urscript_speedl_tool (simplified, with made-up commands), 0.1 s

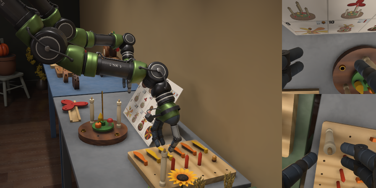R 99 501 967, 0 100 0, -63 0 78, 34, tips 0 -26 145, 12 25 147, -12 25 147. L -52 497 1581, 0 100 -3, 20 -3 -98, 75, tips 0 47 145, 12 -46 147, -12 -45 147. Base. Camera 685, 1 32 95, 100 -3 0

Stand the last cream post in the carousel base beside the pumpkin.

right: speedl(in_tool([-0.003, -0.005, 0.066, 0.00, 0.00, 0.00]), a=5)
right: rq_move(185)
right: set_thumb([0.000, 0.000, 0.000])
right: set_index([0.000, 0.000, 0.000])
right: set_middle([0.000, 0.000, 0.000])
left: speedl(in_tool([0.000, 0.000, 0.000, 0.00, 0.00, 0.00]), a=5)
left: rq_move(102)
left: set_thumb([0.000, 0.000, 0.000])
left: set_index([0.000, 0.000, 0.000])
left: set_middle([0.000, 0.000, 0.000])
set_base([0.000, 0.000, 0.00])
